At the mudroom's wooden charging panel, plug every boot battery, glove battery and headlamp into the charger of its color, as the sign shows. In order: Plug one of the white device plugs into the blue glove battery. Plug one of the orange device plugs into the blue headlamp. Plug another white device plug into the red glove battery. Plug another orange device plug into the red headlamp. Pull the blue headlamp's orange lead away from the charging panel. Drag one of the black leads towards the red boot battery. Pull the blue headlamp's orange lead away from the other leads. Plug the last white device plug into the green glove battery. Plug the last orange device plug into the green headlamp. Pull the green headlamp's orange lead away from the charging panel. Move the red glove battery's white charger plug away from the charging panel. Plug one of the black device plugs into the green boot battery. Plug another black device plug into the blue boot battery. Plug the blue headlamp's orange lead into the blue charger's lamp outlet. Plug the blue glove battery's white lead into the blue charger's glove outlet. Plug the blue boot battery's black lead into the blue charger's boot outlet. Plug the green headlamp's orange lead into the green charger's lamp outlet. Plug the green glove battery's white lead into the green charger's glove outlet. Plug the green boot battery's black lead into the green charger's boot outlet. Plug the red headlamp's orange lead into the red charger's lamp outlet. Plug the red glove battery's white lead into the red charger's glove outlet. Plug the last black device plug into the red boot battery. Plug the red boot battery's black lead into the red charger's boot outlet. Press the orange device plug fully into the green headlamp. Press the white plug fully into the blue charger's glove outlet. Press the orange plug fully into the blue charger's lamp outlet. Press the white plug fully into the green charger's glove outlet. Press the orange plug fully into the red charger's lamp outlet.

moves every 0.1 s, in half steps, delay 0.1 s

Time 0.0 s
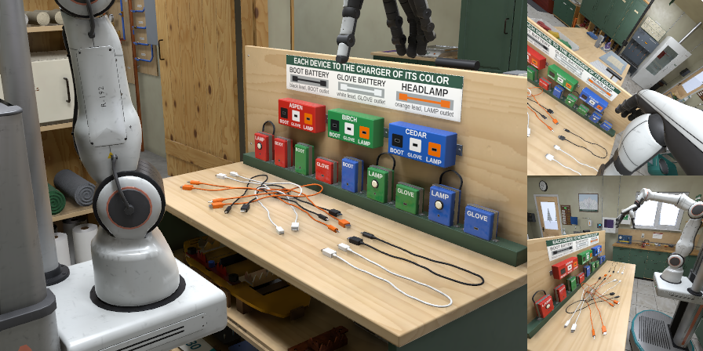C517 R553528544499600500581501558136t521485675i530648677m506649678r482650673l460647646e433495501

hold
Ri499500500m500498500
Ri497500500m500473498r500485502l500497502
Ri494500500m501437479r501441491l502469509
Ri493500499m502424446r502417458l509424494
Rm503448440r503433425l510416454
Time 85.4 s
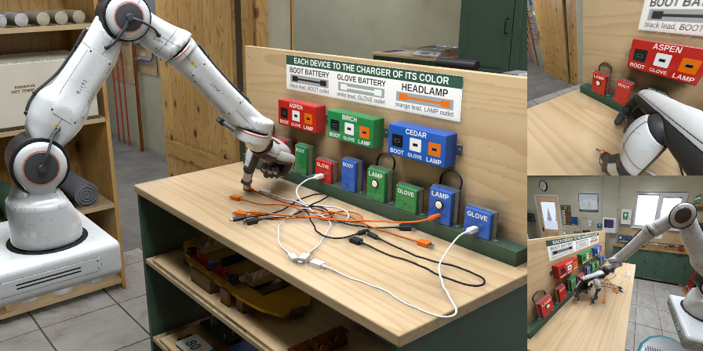C517 R494630676474589539563485576040t522521675i522604665m509562605r486557594l470555585e425510587

R502498479495500504500i502490495
R504508476494500506500i501490499
R504506476494500506500t500506498i500498499l500500499
R504506473493500507500t501524493i502489496m500500497r500501497l500501497
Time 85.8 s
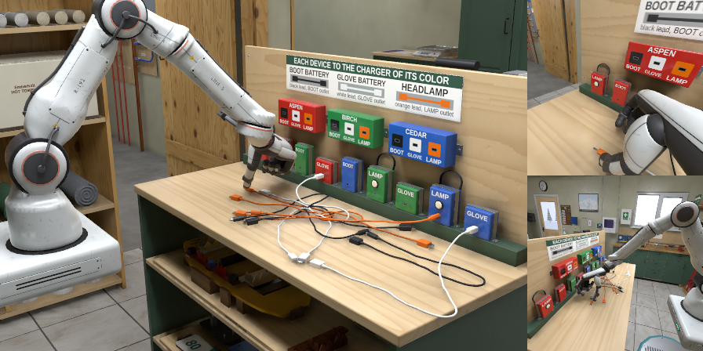C517 R495630672472589536564490576035t522521676i524592656m509562605r486557594l470555585e425510586

R504506473491500506500t500504492i501496501m500500501r499500500l501500500
R504508476492500504500t501502485i500497502m500500501r500500501l500500501
R503506478494500506500t501501484
R500502486t501506488
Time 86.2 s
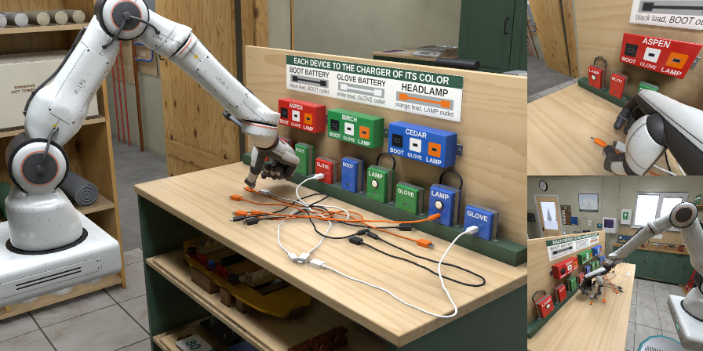C517 R495632666468589531564497576021t523532663i525587657m509562605r486557594l470556584e426511585

Rt501507495
R498498499498500499500t501508499
hold
hold
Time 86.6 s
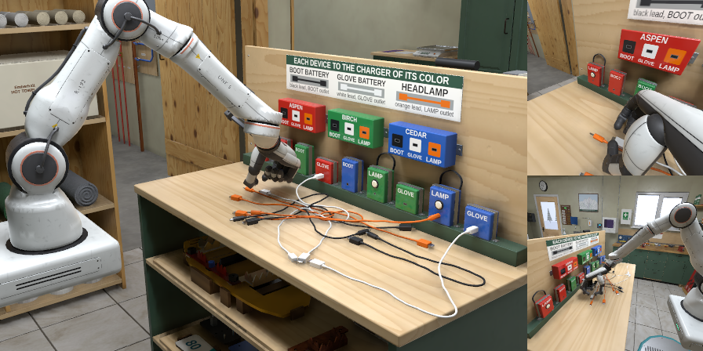C517 R495632665467589530565499576011t524542655i525588657m509562605r486557594l469556585e426511585

Rt501502499i501496498r500500499
R496500499t500499500i500500499r499500500
R484504506500508500500t500501499i500497499
R472508513500514500500t500501501i500502501
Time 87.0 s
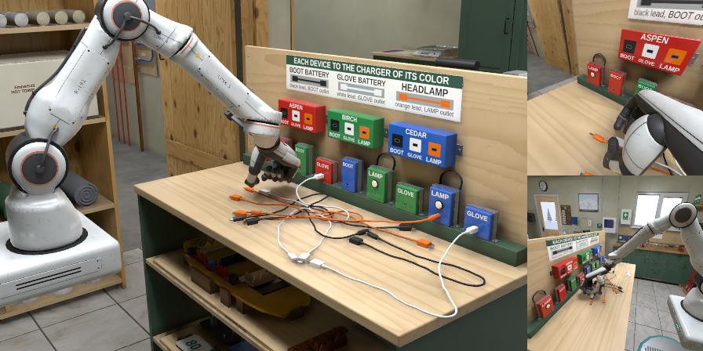C517 R495632665467590530565499576009t525544654i525586656m509562605r486557594l469556585e425510585

R468514515500516500500i500501501
R473520511500512500500
R484524506500506500500
R494524501
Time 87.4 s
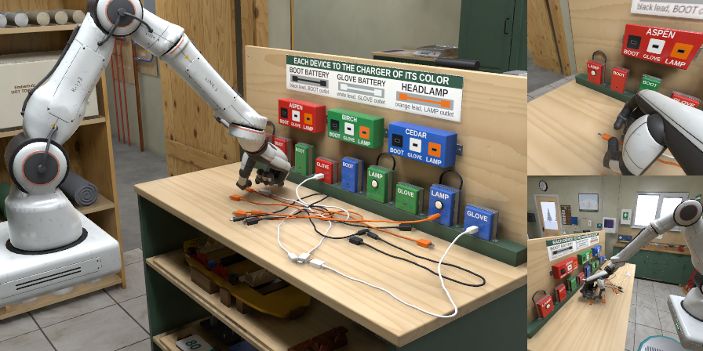C517 R489636668470590533572499569008t525545655i525587657m509562605r485557594l469556585e423509586

R499522497
R499516497
hold
Rt499500500
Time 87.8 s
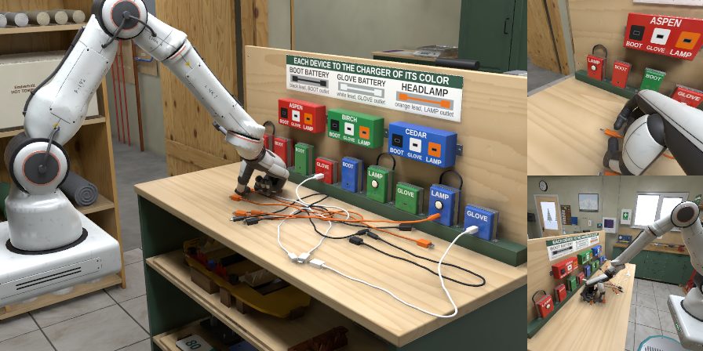C517 R489640668470589533572499569007t525546654i525587657m509562605r485557594l469556585e425510587

Ri499501500
R498502499t499505500i500495500
hold
hold
Rt499503500i501495500
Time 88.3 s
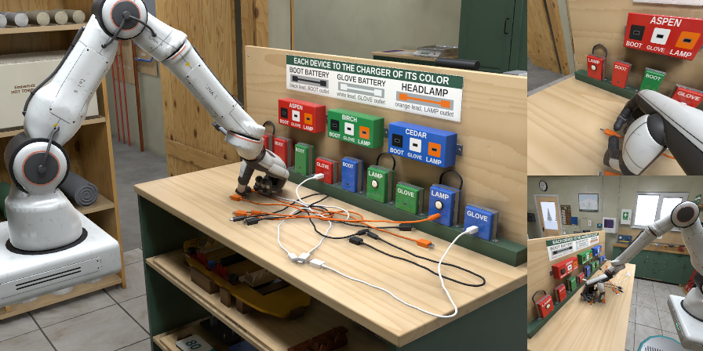C517 R489640668470590533572499569001t525550654i525583657m509562605r485557594l469556585e424510587

hold
Ri500495500
Rt499499500i500499499
Rt499501499i500498498m500500499r500500499l501500499
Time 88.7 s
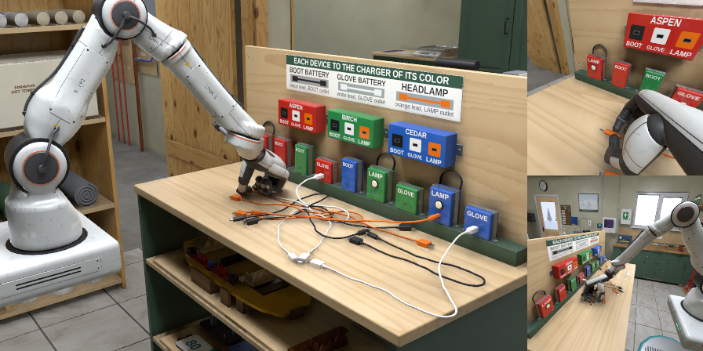C517 R489640668470590533572499569000t525551654i526579657m509562605r485557594l469556585e424510587

Rt500504498i501495497m500499495r501500496l501501496
Rt500506498i501494497
Rm500500495r500500496l501501496
Rt500507498i501495498m500500495r500500496l501501497
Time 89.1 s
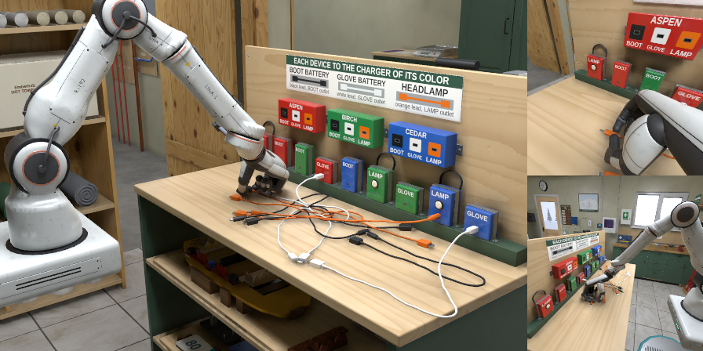C517 R489640668470590533572499569000t525551653i526578655m509561601r486557590l470557581e425510587

Rr500500496l501501497
Rm500500496r500501496l500501497
Ri501494498m500500496r500501496l500500497
R498496499t501512495i502489495m500501496l500501497
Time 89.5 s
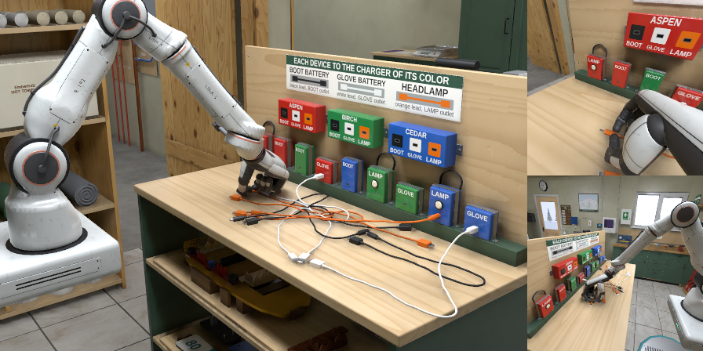C517 R489640668470590533572499569000t525552654i526578656m509561595r486558585l470558577e425510587

R498486499t502520490i504482489r499501497
R498472499501502498500t503521489i504481488m500501498l500501498
R497462501501506498500t502518491i503484491m500501497r499501497l500501497
R494462501498514499500t501513494i502488494m500501496r500501497
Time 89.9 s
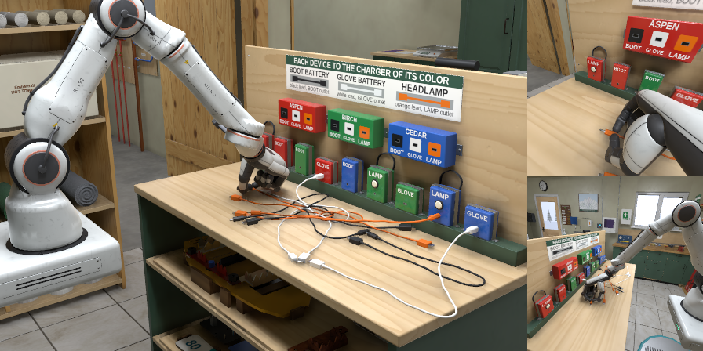C517 R489637668471590534573498568000t525553654i526578656m509563591r486558581l469559574e421508586

R495462504497524498500t501512494m500501497r500502498l500501498
R493462507495530497500t502514493i499486492m500501499r500502499
R490462510495532497500t504516492i504484491r499502500
R490462515496534495500t504519490i504482488m500500501l500499501
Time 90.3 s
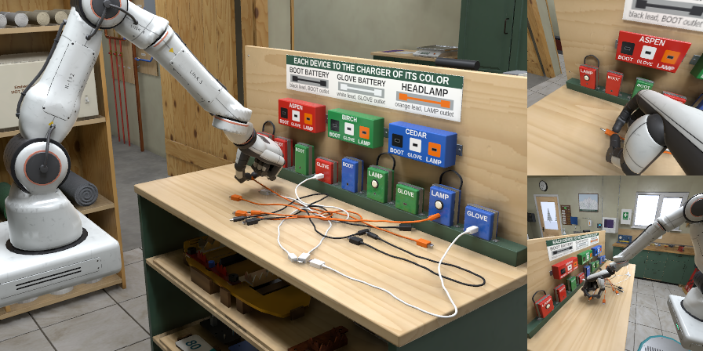C517 R489629670479591536585499553000t523553654i526578657m509564588r486560579l469560571e411502584

R488464518498534496500t504521489i503479487
R484468523498534496500t504523487i501477485
R481470531499534494500l501500500
R479474539498536496500t505523487
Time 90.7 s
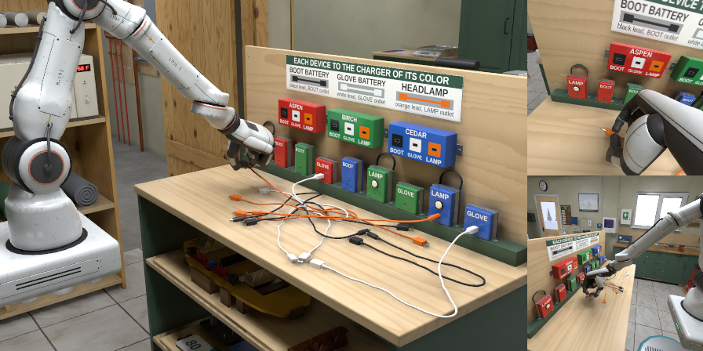C517 R487622675491592539595496530000t524553654i526578657m509564589r485561579l468559572e401499583

R478482543499538497500
R477490545498538499500
R476494546498538499500
R476498546500538500500
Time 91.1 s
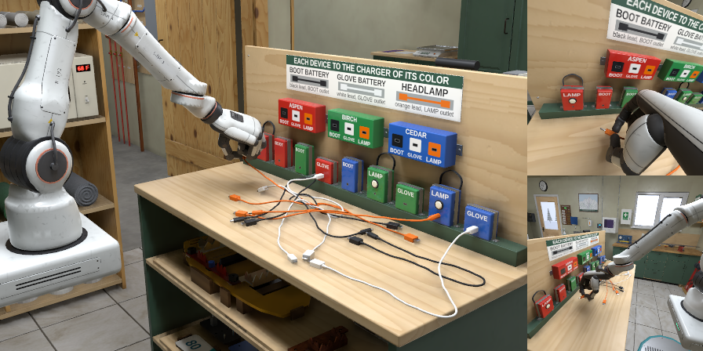C517 R484618684504592539600495502000t523553654i527578657m509564589r485561579l468560572e398500589

R477500545501538498500
R478502543501538498500
R478506543501538498500
R479510541501538498500
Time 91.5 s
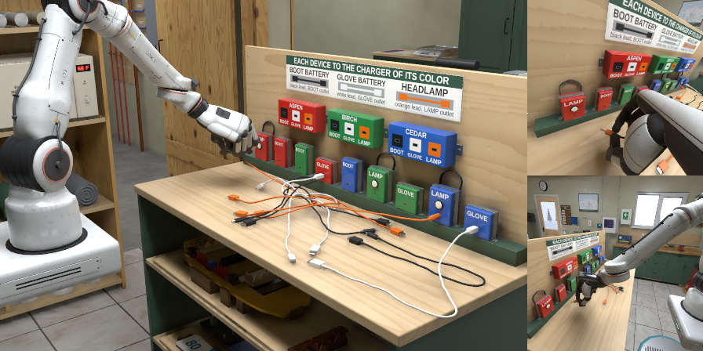C517 R480618693516592537596494473000t524554654i526578658m509564589r485561579l468560572e398504600

R480514540503538499500
R482516534503538499500
R484522530502538501500
R488524528503538499500
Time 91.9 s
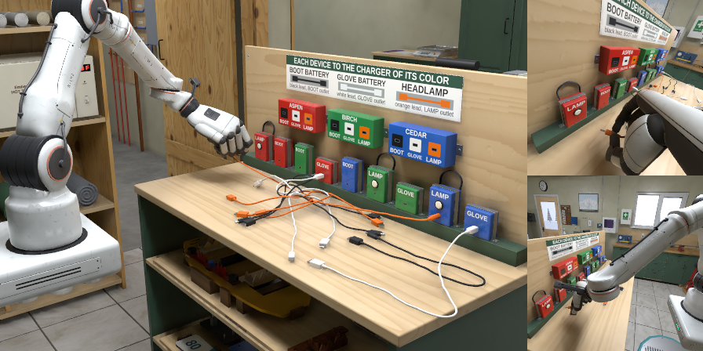C517 R477622701527591532584494447000t524554654i526578658m509564589r485561579l468560572e398512614

R494524527504538501500
R502522526506534499500
R513518521506526499500
R514512515504518501500
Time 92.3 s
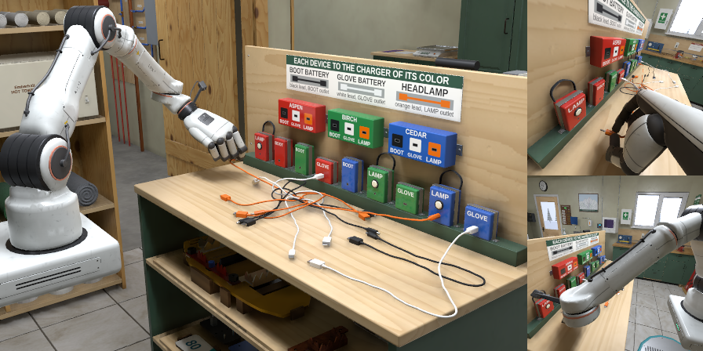C517 R477627706535590527567495426000t524554654i526578658m509564589r485561579l468560572e400523625

hold
Rt505521488i504478485
Rt505517491i504482488m500501499r500501498l500500499
Rt504515492i503484490
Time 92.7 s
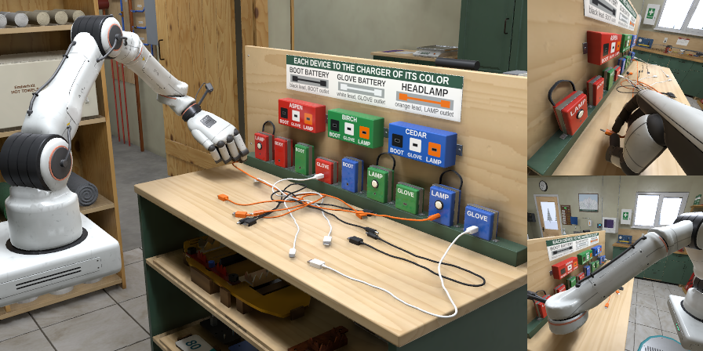C517 R478628707536590526563497423000t525553655i526578658m509564589r485561579l468560572e401525627

Rt504516491i504483489r500501499l501500500
R501498498t504520489i504481487m500500501
R509498508499508502500t503517491i502483489m500499500
R520496521497520505500t503512493i503487492m500500499l500500499
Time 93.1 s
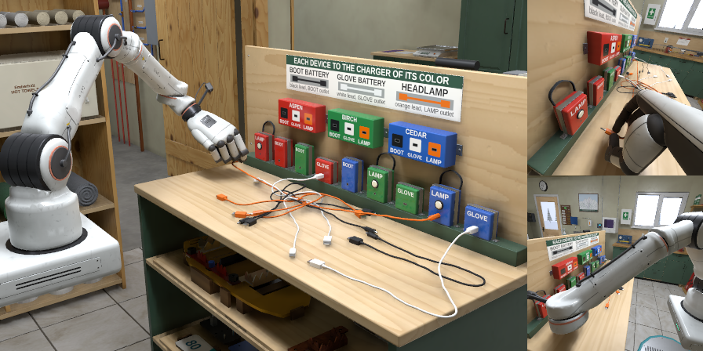C517 R479628708536590526563497422000t526553655i526578657m509565588r485562578l468560571e401526628

R527498528494526506500t503514493i503486492l501500500
R527498528494524506500t503516491i503484490m500500501
R518500517498516503500t503519490i503481488l501500501
R506498506t503521488i502479486
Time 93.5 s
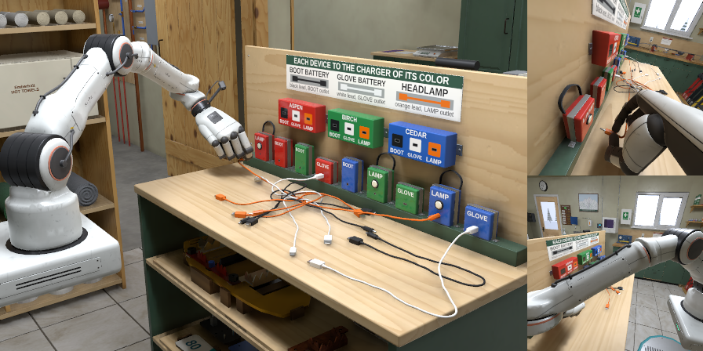C517 R484628713536592516549496413000t526553655i531578658m509564588r485562578l469560571e406541637

Ri500478485
Ri503479486
R499498497t505523487i505478485
Rr500499500
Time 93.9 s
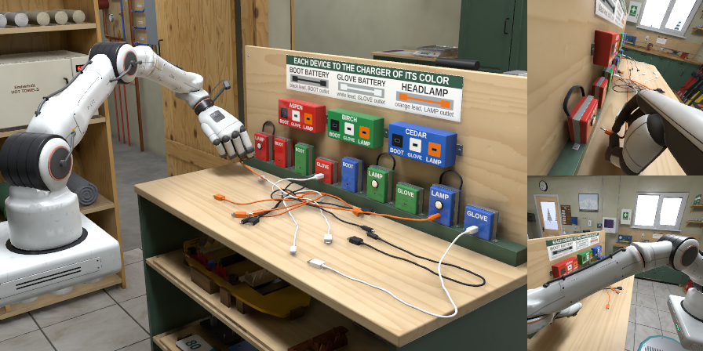C517 R484628713536592516548496412000t525554654i527578657m509564589r485562579l468560572e406541637

Ri505478485
hold
R500498500
R507500507500496500500
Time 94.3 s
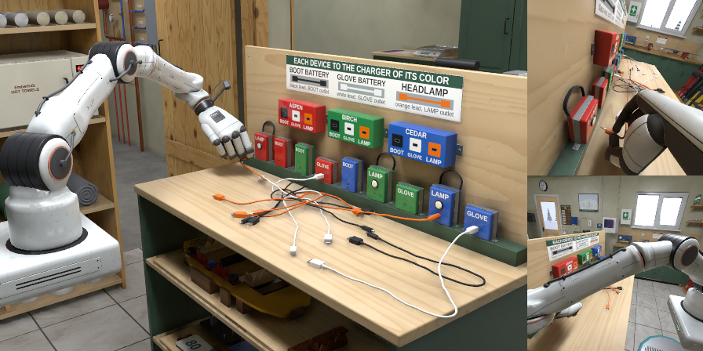C517 R484628713536592516548496412000t526554655i526578657m509564589r486561579l469560572e406541637

R514504512502492501500
R515502510
R511500505t504520488i505480487
R508498503500500500500t504523486i505478485
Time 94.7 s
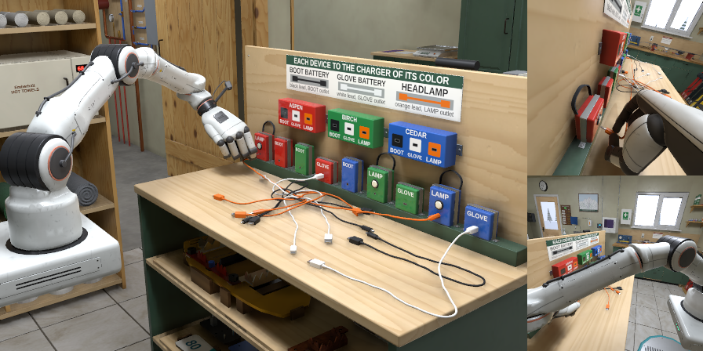C517 R487629716535592517551497414000t526553655i526578657m509564589r486561579l469560572e408544638

R506498502t503519489i504482488m500500499r500501499
R508496503t503514492i503486491m500501498r500502498l500501499
R506498502t502510495i502490494
R504498501500498500500r500500499
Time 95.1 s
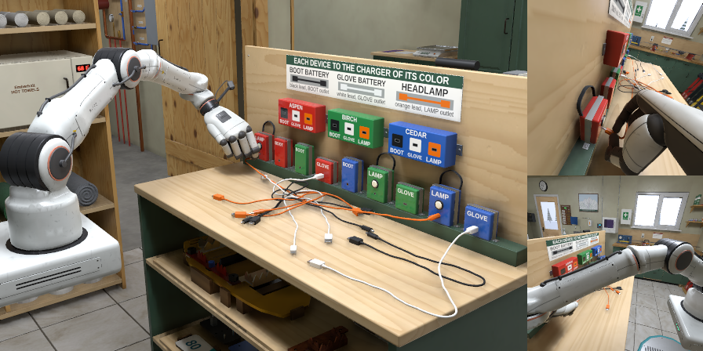C517 R488629717535592517551497414000t526553655i526578657m509565587r486562578l468560571e409546639

Rt503513494i503487493m500499501r500499501l501499501
Rt503515492i503485491
Rt503517490i503483489m500499502
Rt504522487i504478486
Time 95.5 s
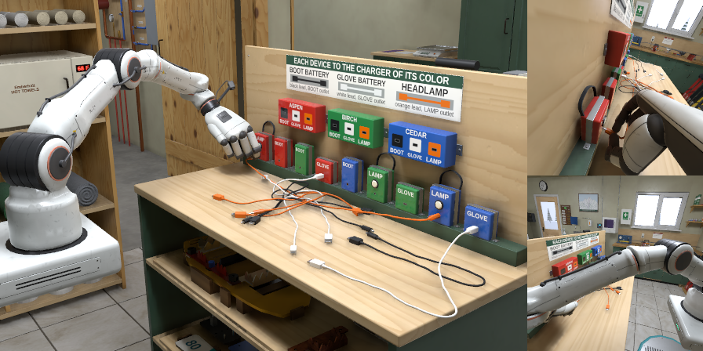C517 R489629717535592518552497415000t525553655i526578657m509564588r486562579l468560571e409545639

R502490497t505529482i506472480l501500501
R505480496t505529481i505471479
R507480497i506471479
R507488500
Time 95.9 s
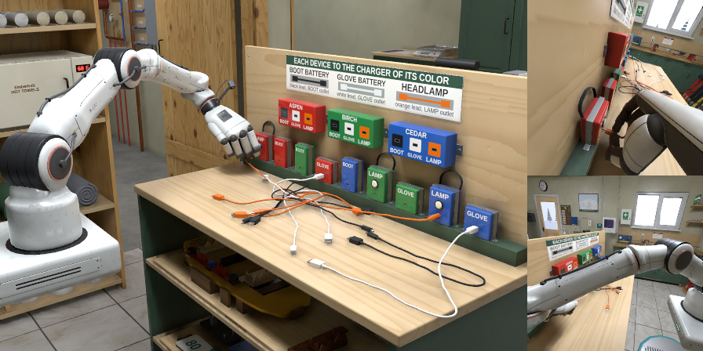C517 R489628717534592517552497415000t525554655i526578657m509564589r486562579l469560572e409545638

R508492503
R508496503
R506498502501498498500
R508496503
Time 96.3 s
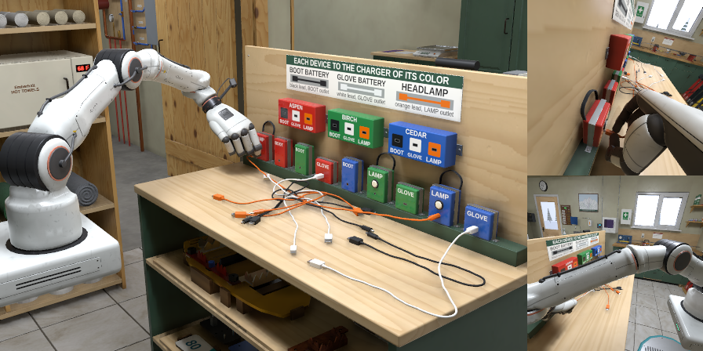C517 R490628717534592517552497415000t525554655i526578657m509564589r486562579l469560572e409546638

R509494504
R511494505
R511494505
R513494506
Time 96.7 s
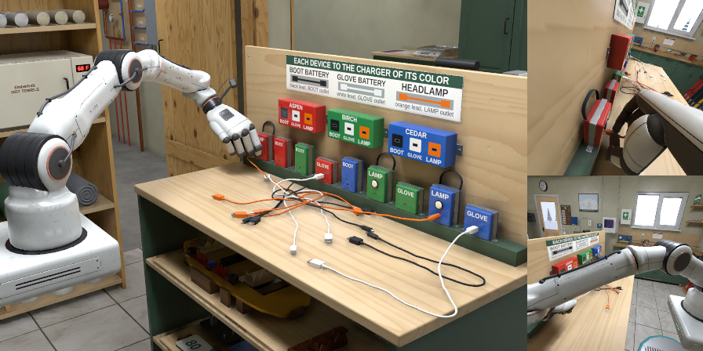C517 R490628718534592518553497415000t524554654i526578657m509564589r486562579l469560572e409547639

R514494507t505529481
R514496507
hold
hold
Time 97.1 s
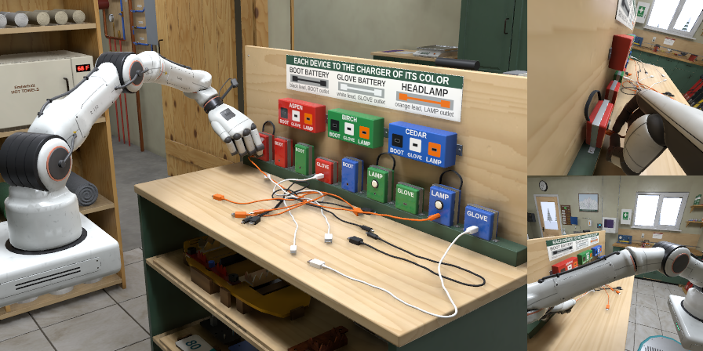C517 R491628718534592518553497415000t524554654i526578657m509564589r486562579l469560572e410548639

R504494501
R499494497t504522487i505477485
Rt501508496i502491496
R499494497t500499500i500501500
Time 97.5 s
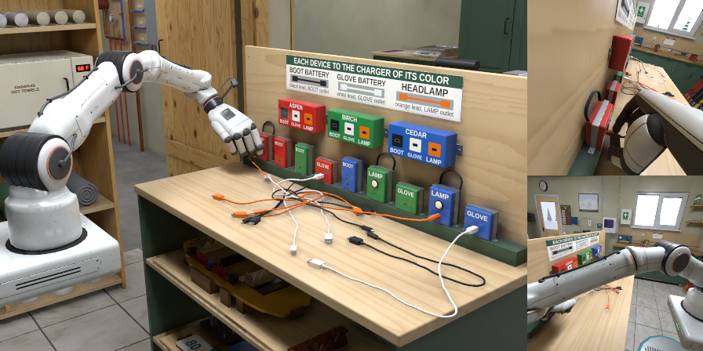C517 R491627718535592518553497415000t524554655i526578657m509564589r486562579l469560572e410547639

hold
Rt500498500i499502500
Rt500497500i500502500
Rt500494500i499507499m500499503r500499502l500499502
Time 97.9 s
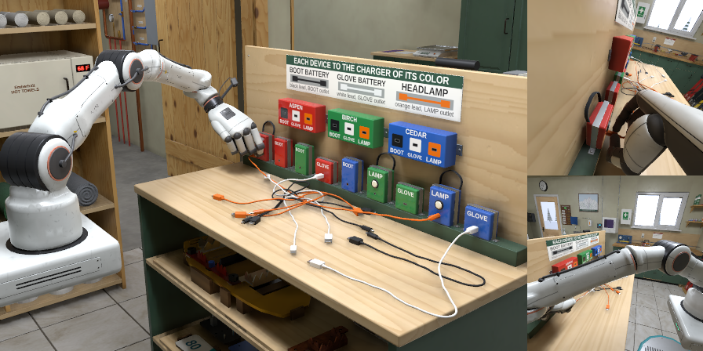C517 R491627718535592518553497415000t523552655i526580658m509564589r486562579l469560572e410547639

Rt500496500m500499508r500500505
Rt501498500i500503499m500497510r500499506l501497507
Rm500499510r500495506l501499504
Ri500499500m499500507r500497507l501498507
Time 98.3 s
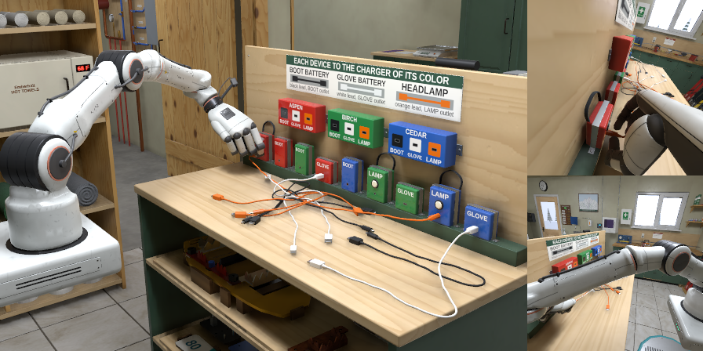C517 R491627718535592518553497415005t524548655i525586657m509561598r486560585l469557577e409547639

Rm499500503r500500505l501499506
R499498497m500500503r500501504l501498504
Rr500500503l501500502
Rm500501502l500500501
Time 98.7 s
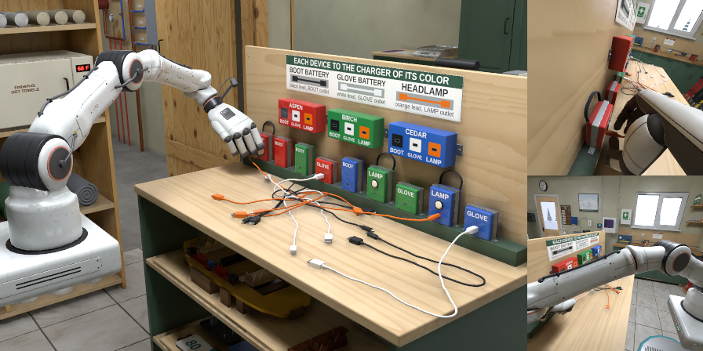C517 R491627718535592518553497415004t524548655i525586657m509561604r486558592l470555583e409547639

Rr500499502l500500501
hold
hold
R501496496
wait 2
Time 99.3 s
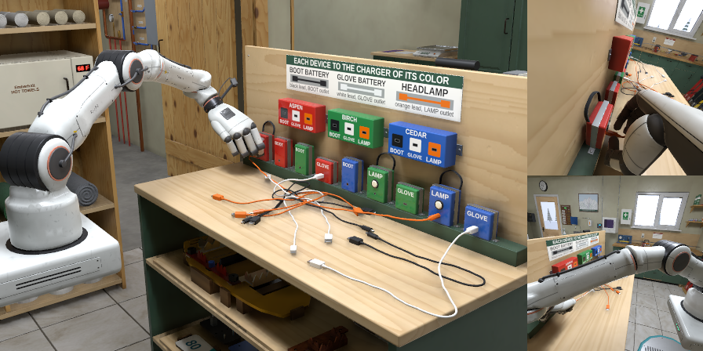C517 R491627718535592518553497415005t524548655i525586657m509562605r486557594l470555584e410546639

hold
R493494493
R486490488
R478480485
R475474480t500497500i500502500
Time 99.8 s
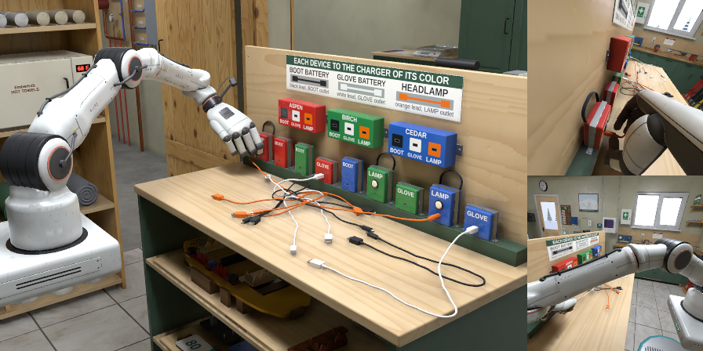C517 R489626717535592518553497415005t524548655i525586657m509562605r486557594l470555585e408542637

R469468471497498501500t500495500i499504500
R466466460494492498500
R478470447491482496500
R496478435486474495500
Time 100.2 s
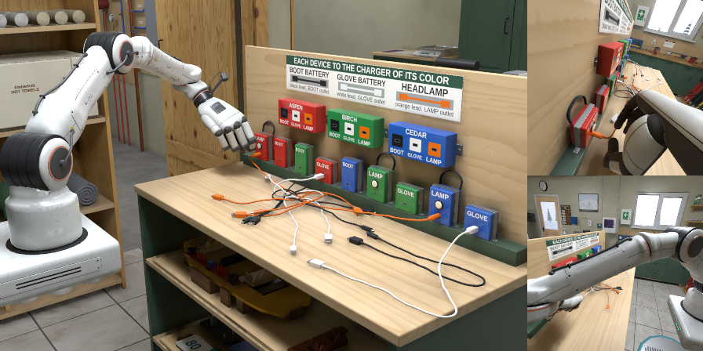C517 R483619711535592518557494418011t524543655i525590657m509562605r486557594l470555584e403529630

R511488423485470494500
R517492417486468495500
R521494412488468497500
R522492406489468498500
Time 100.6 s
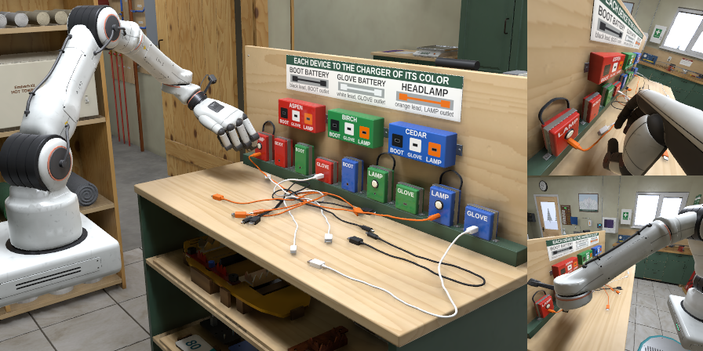C517 R486617694534592517574484435012t524543655i525590657m509562605r486557594l470555585e401514614

R523492402493468500500
R523494398496468502500
R526494397498472503500
R531496400501476503500
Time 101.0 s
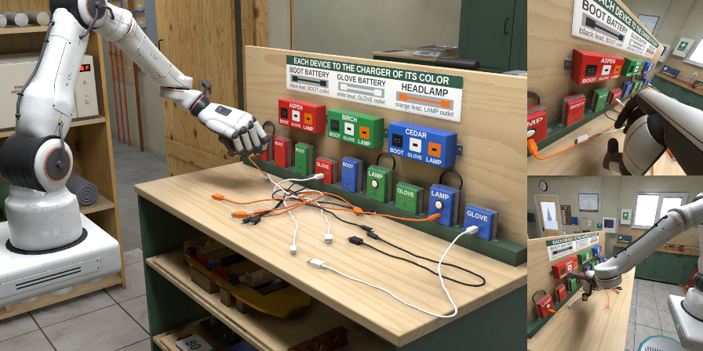C517 R490616674529593521588482456012t524543655i525590657m509562605r486557594l470555585e398502595

R541498404503480502500
R549500410505482503500
R559502419505484503500
R569506423505486503500
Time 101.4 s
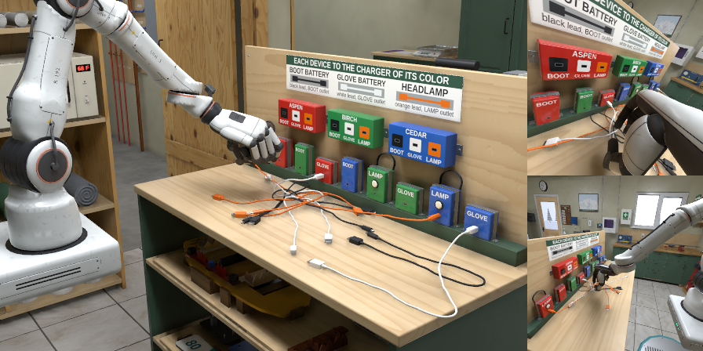C517 R500616655522593528595486471012t524543655i525590657m509562605r486557594l470555585e397498581

R572506426507488504500
R574506427507488504500
R575506425508488503500
R576506426508486503500
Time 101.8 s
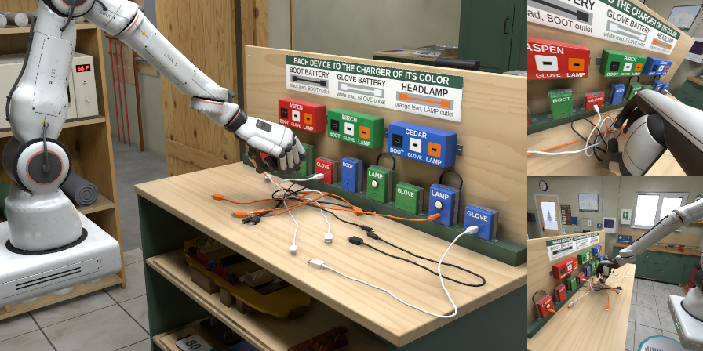C517 R514618639515593534598491481012t524543655i525590657m509562605r486557594l470555585e404499577

R574504430508486503500
R573504431507486504500
R571502434505486503500
R570500436505484503500
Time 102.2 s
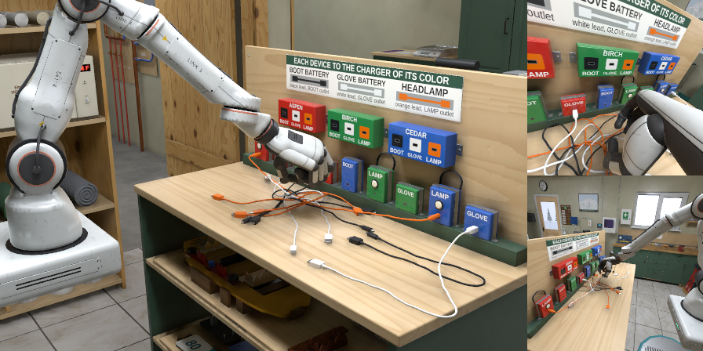C517 R529621624506591541600496493012t524543655i525590657m509562605r486557594l470555585e415502573

R568500439506482502500
R564502442504482501500
R554502449503486499500
R542502459503488499500
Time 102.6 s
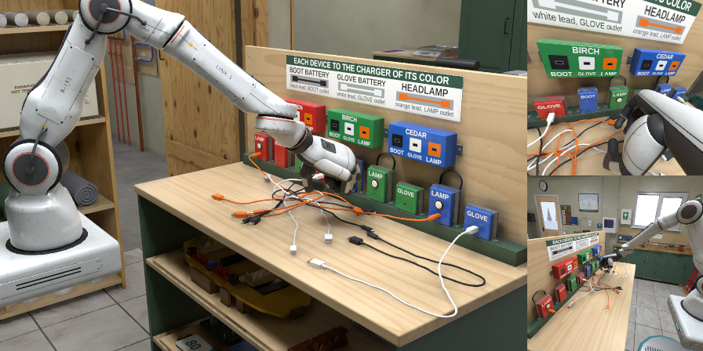C517 R543622611498590544600499507012t524543655i525590657m509562605r486557594l470555585e427508568

R522500479
hold
hold
hold
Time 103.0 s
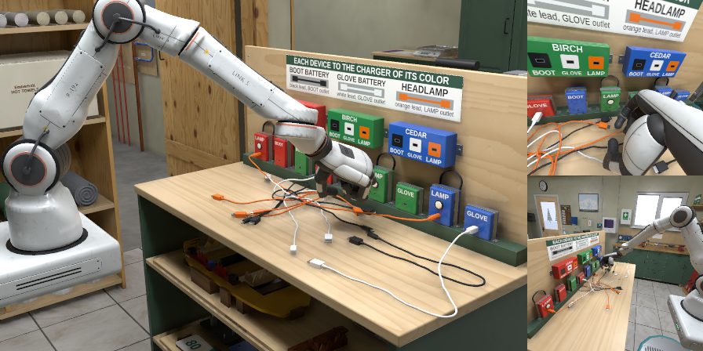C517 R547622607496589545599499511012t524543655i525590657m509562605r486557594l470555585e430510566

hold
hold
R498498503
hold
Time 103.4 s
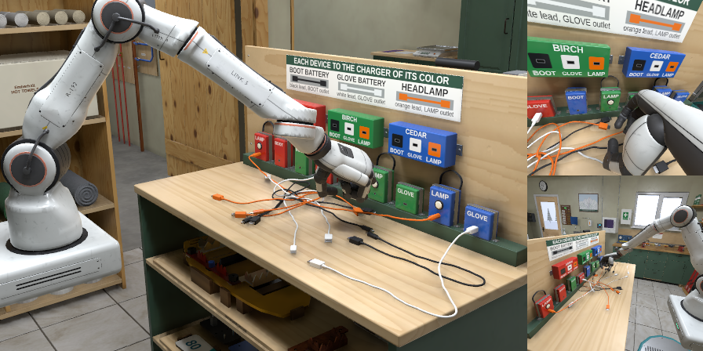C517 R547622608496589544599499510012t524543655i525590657m509562605r486557594l470555585e430510566

hold
hold
R497506512500492500500
R498514525500486500500
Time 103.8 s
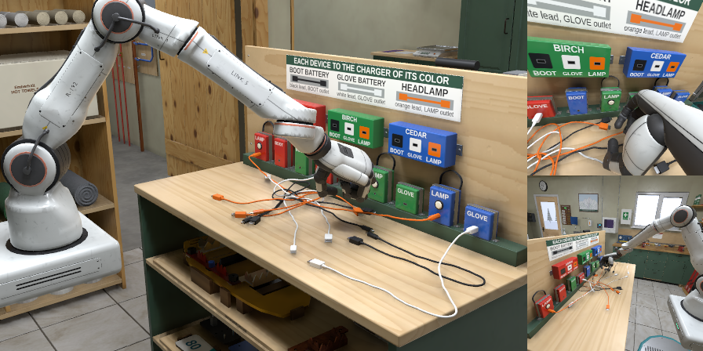C517 R547623609496590544599499512012t524543655i525590657m509562605r486557594l470555585e431511567

R498522535500482500500
R497526537501480498500
R498528528501484498500
R497532515501490498500
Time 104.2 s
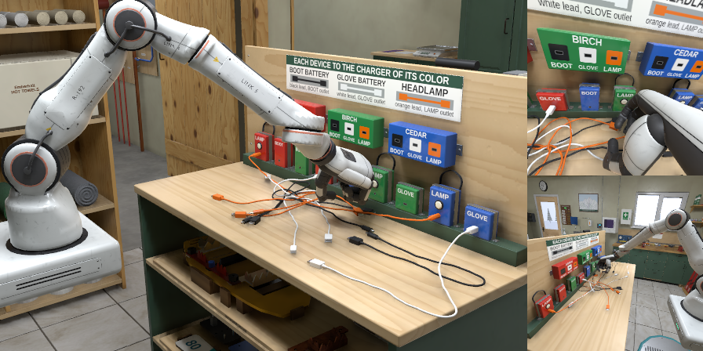C517 R546629616490590543597499526012t524543655i525590657m509562605r486557594l470555585e437515568

R497530505
R497530501500498500500
R498522499
R498514499
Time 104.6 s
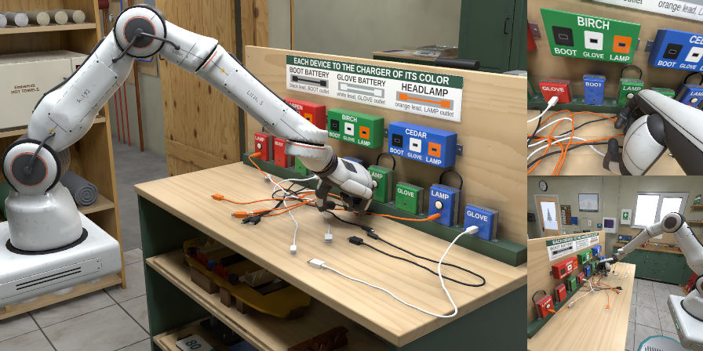C517 R546636617488590543596499528012t524543655i525590657m509562605r486557594l470555585e440518569

hold
hold
hold
Rt500506500i500497500
Rt500508500i501494500
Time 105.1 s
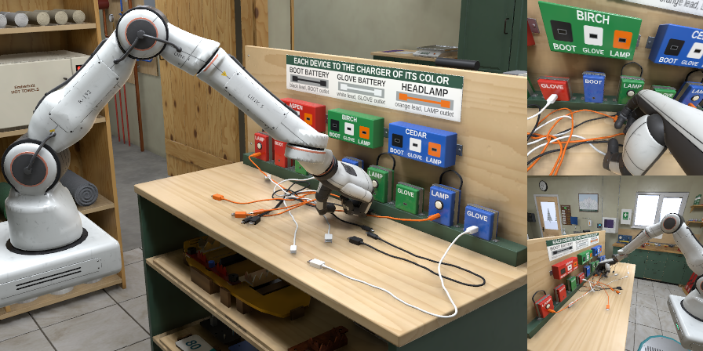C517 R546636617489590543596499528010t524544655i525589657m509562605r486557594l470555585e440518569

hold
Ri501494500
Ri500494500
Rt500501500i500494500
